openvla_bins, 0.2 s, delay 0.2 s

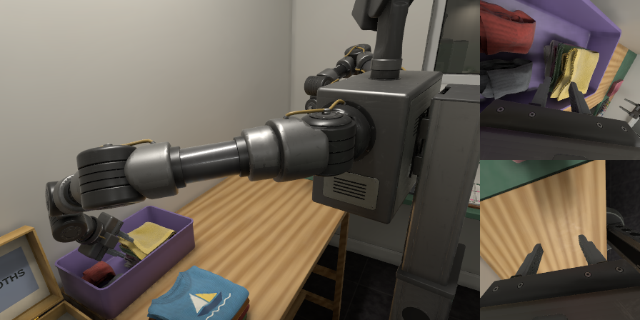R 303 -15 1300, 1 92 39, 82 21 -53, 70. L -329 246 896, 34 50 80, 42 -84 35, 36. Base. Camera 662, -4 -93 -37

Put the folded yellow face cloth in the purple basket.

128 128 128 128 128 128 163 128 116 123 110 125 138 123 128 128 128
